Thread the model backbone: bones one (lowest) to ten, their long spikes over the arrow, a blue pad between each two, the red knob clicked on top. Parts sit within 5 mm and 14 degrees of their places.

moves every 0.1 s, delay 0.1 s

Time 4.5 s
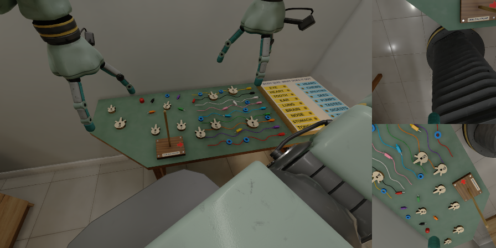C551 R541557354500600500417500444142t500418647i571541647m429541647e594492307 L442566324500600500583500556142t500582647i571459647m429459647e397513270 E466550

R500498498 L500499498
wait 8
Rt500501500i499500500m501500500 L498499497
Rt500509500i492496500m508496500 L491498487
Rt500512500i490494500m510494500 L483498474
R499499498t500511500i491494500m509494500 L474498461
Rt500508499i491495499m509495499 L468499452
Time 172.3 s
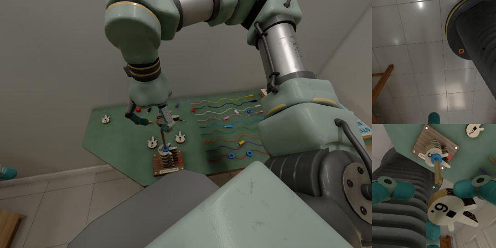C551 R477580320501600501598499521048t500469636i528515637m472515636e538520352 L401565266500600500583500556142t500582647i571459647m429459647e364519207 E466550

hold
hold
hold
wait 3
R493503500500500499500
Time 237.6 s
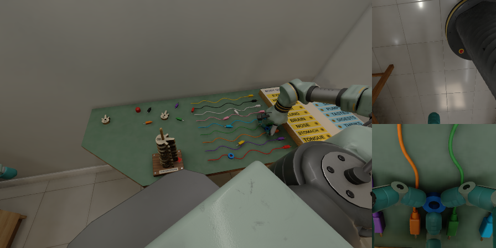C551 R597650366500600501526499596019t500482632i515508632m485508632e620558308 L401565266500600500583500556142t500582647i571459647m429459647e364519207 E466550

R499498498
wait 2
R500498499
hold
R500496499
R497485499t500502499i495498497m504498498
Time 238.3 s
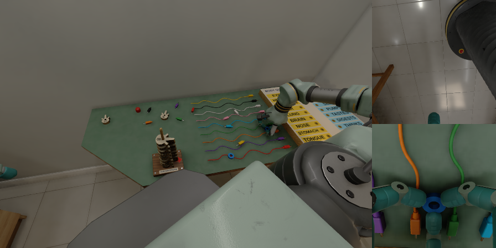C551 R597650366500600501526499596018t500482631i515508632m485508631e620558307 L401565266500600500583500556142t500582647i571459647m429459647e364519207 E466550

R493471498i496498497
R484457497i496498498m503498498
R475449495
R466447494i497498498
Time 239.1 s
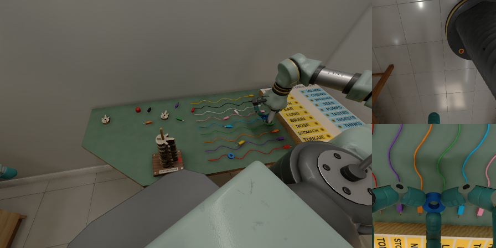C551 R579622363500600501526499596019t500481632i515508632m485508631e620554307 L401565266500600500583500556142t500582647i571459647m429459647e364519208 E466550

R449461489t500502499i497499498m503499499
R448463487499500501500
R447465486
R446466485
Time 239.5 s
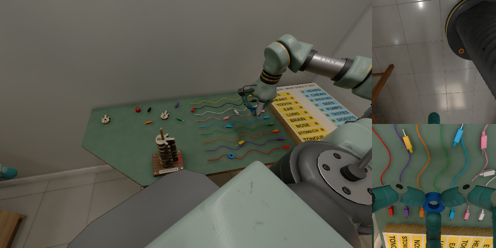C551 R561608359500600501526499596019t500481632i515508632m485508632e615552317 L401565266500600500583500556142t500582647i571459647m429459647e364519208 E466550

R445468484
R445470482
R445472481e463486539 Le500500501
R444474479
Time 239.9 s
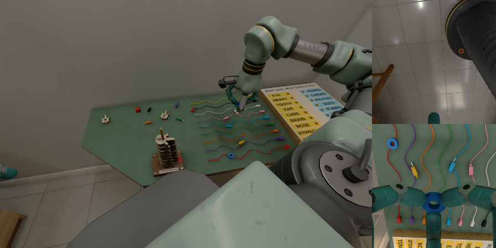C551 R541597354500600500526500596019t500481632i515508632m485508632e604549330 L401565266500600500583500556142t500582647i571459647m429459647e364518207 E466550

R444475478
R444477476
R444478475
R444480474
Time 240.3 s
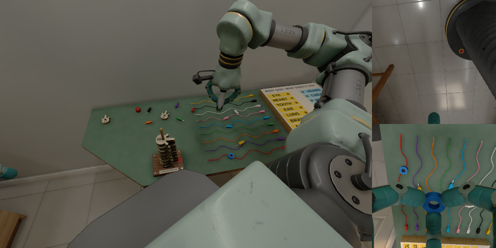C551 R521589346500600501527499596019t500481632i515508632m485508632e587543343 L401565266500600500583500556142t500582647i571459647m429459647e364518207 E466550

R445483472m503498498
R446485470
R446487468
R447489466
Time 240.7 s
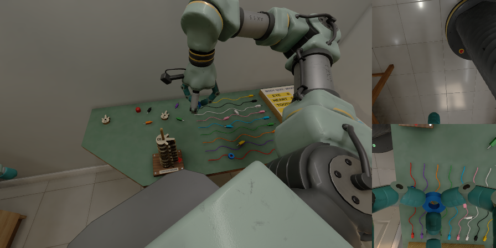C551 R501583337500600501526499596019t500481632i515508632m485508632e564538353 L401565266500600500583500556142t500582647i571459647m429459647e364518207 E466550

R448491464
R454494466
R462496470
R477498481
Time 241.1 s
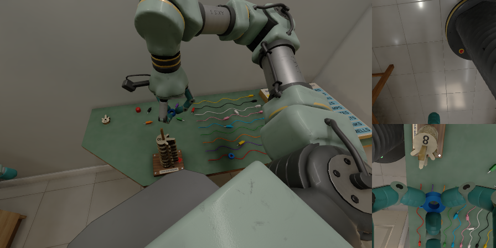C551 R483580325500600501526499596019t500481632i515508632m485508632e541535356 L401565266500600500583500556142t500582647i571459647m429459647e364518207 E466550

hold
R499499498
hold
hold
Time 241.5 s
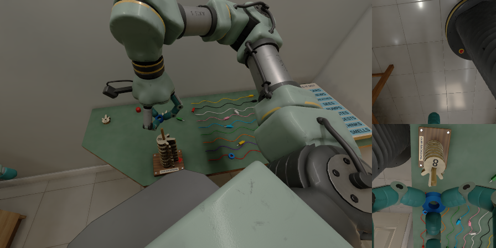C551 R478580321500600501527499596019t500481632i515508632m485508632e537535356 L401565266500600500583500556142t500582647i571459647m429459647e364518207 E466550

hold
R501499499
R502499499
hold
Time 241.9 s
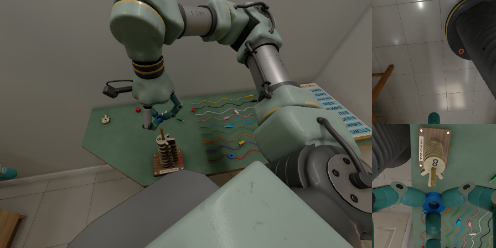C551 R478580321500600500526500596019t500481632i515508632m485508632e537535356 L401565266500600500583500556142t500582647i571459647m429459647e364519207 E466550

R502500500
hold
hold
hold
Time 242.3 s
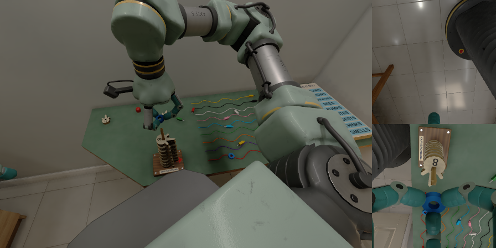C551 R479580321500600500526500596019t500481632i515508632m485508632e537536356 L401565266500600500583500556142t500582647i571459647m429459647e364519207 E466550

R501507498499500500500
R501516498
R501520498
R501517499
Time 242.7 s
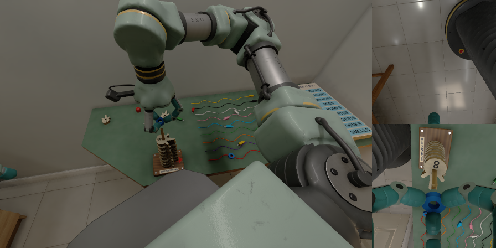C551 R479585321500600499526501596019t500481632i515508632m485508632e537539357 L401565266500600500583500556142t500582647i571459647m429459647e364519207 E466550

R501512499
R501509499
R501507499i498498499
R501505500
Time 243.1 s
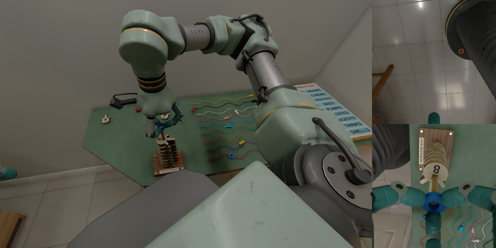C551 R479589321500600499526501596019t500481632i515508632m485508632e537542357 L401565266500600500583500556142t500582647i571459647m429459647e364519207 E466550

R501503500
R501503499
R501503499
R501504499
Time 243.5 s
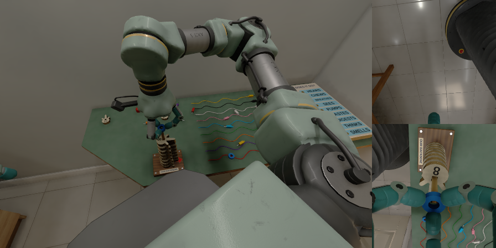C551 R478591321500600500526501596019t500481632i516508632m485508632e538543357 L401565266500600500583500556142t500582647i571459647m429459647e364518207 E466550

R501505499
R501506499
R501509499
R501512499
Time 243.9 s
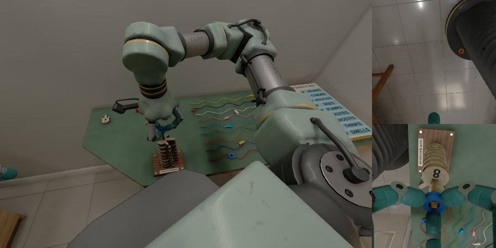C551 R478593321500600499526501596019t500481632i516508632m485508632e538544357 L401565266500600500583500556142t500582647i571459647m429459647e364519207 E466550

R501517499
R501519499
R501519499e501516501
R501516500m502498499e499516500
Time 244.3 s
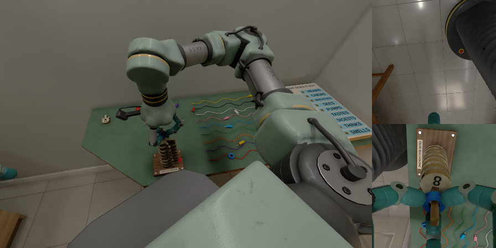C551 R478600321500600499526501596020t500481632i516508632m485508632e538549358 L401565266500600500583500556142t500582647i571459647m429459647e364519207 E466550

R501510499t500501500i499500500m501499500e499512500
R501504499t500499500i501500500m500501500e500505500
Rt500498500i502501500m498501500
Rt500496499i503502499m497502499
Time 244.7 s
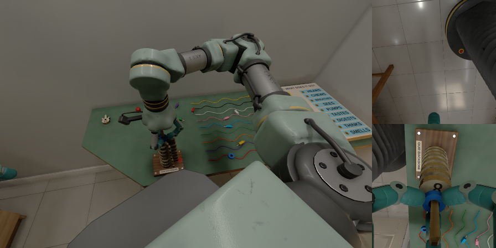C551 R478603321500600499526501596022t500480632i517508633m484509632e538552358 L401565266500600500583500556142t500582647i571459647m429459647e364519207 E466550

Rt500495500i504502500m496502500
Rt500495500i505504500m494504500
Rt500497501
hold
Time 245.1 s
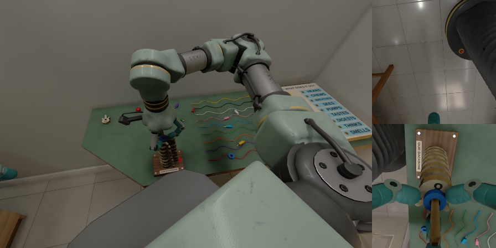C551 R479603321500600499526501596034t500474632i522512632m478512632e538552358 L401565266500600500583500556142t500582647i571459647m429459647e364519207 E466550

hold
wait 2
R500484498
R498469498500499500500
R495454505500497500500
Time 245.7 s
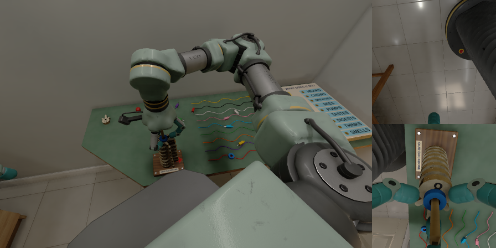C551 R478600321500600499526501596036t500474633i523513632m477513632e537549358 L401565266500600500583500556142t500582647i571459647m429459647e364519207 E466550

R493448516500495500500
R492451531500494500500
R492459543500494500500t500496500i503502500m497502500
R492473553500494500500t500491504i508505505m492505505
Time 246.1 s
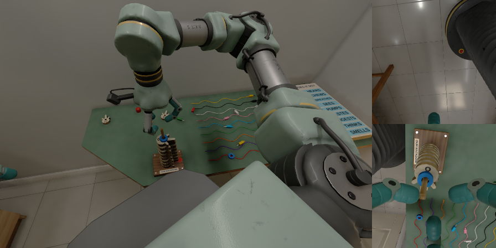C551 R475583328500600499520501598036t500474633i523513632m477513632e539535356 L401565266500600500583500556142t500582647i571459647m429459647e364519207 E466550

R492484559501494500500
R493498561501494500500
R493509560501494500500t500498501
R494521557501494500500e494513503
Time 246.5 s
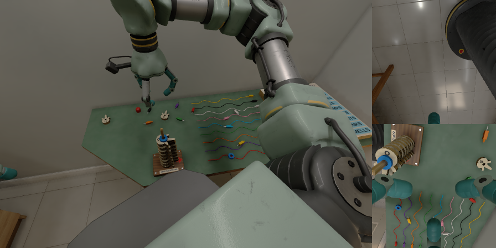C551 R473578346500600499514501599053t500465636i530517637m470518637e541531355 L401565266500600500583500556142t500582647i571459647m429459647e364519207 E466550

R494530553501494500500
R495540547501494500500
R496546541501494500500
R497552534501495500500
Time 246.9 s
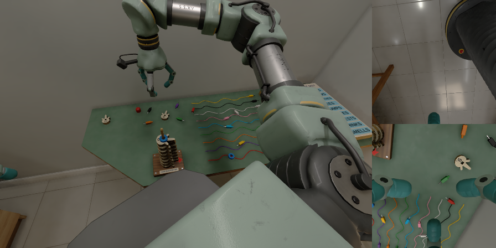C551 R470590368501600499506501600055t500465637i531517637m469518637e539539357 L401566265500600500583500556142t500582647i571459647m429459647e364519207 E466550

R497555528501496501500
R498558522
R499560517
R500561512
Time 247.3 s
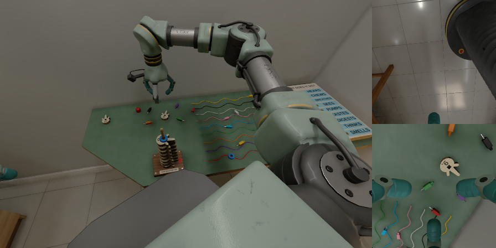C551 R469611379500600499501501600055t500465637i531517637m469518637e536551358 L401566265500600500583500556142t500582647i571459647m429459647e364519207 E466550

R500561508501500500500
R500554504
R500544502
R501526500
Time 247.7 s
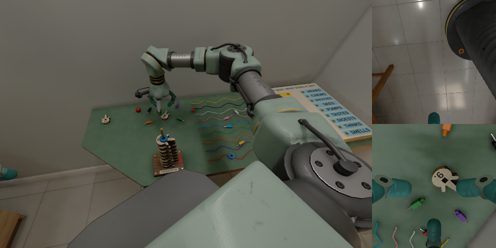C551 R468632382501600500501500600055t500465637i531517637m469518637e533562357 L401566265500600500583500556142t500582647i571459647m429459647e364519207 E466550

R501511499
R501501499
hold
hold
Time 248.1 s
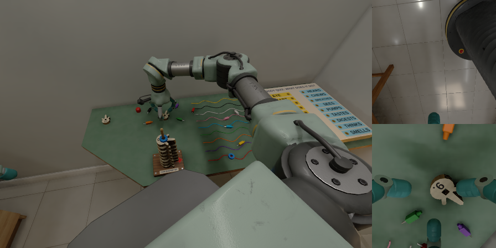C551 R468637382500600500501500600055t500465637i531517637m469518637e533564357 L401566265500600500583500556142t500582647i571459647m429459647e364519207 E466550

R501512499500501500500
R501524499500502500500e496520496
R501529499
R501523499500501501500
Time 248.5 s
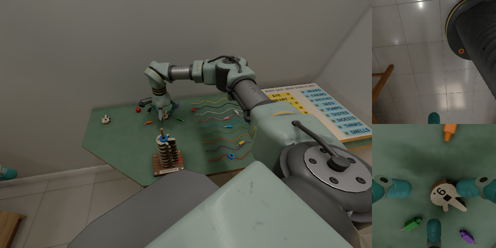C551 R469644382500600500503500600055t500465637i531517637m469518637e532569356 L401565265500600500583500556142t500582647i571459647m429459647e364519207 E466550

R501515499
R501510499t500503498i497498496m503498496
R501505499t500513496i490495495m510494495
R500504499i490495496m510494496
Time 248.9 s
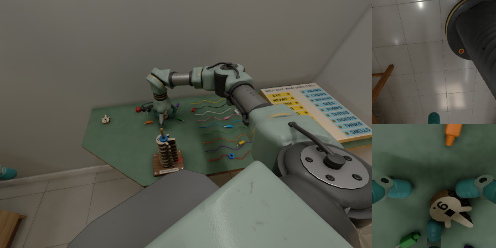C551 R469648382500600500503500600050t500467636i529516635m471517635e532572355 L401565265500600500583500556142t500582647i571459647m429459647e364518207 E466550

R501503499t500508498i492495499m508495499
Ri500500499m497503500
Ri500501499
Rt500501500i494498499m507498499
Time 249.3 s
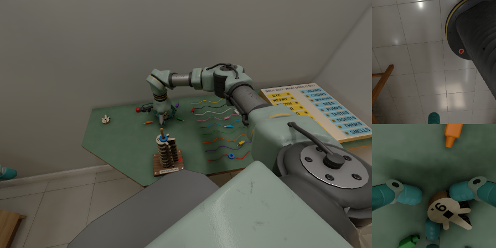C551 R468650382500600500503500600039t500477633i525513633m473515634e532573355 L401565265500600500583500556142t500582647i571459647m429459647e364518207 E466550

Ri492497499
Ri492497499m510495499
Ri491498499m511496498
Ri490498498m512496497
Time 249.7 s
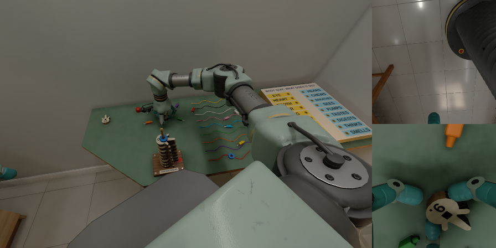C551 R469649382500600500503500600035t500478633i524511634m475512635e532572355 L401565265500600500583500556142t500582647i571459647m429459647e364518207 E466550

Ri489498497m513496496
Ri488498496m513496495
Ri487498495m514497494
Rm515497494
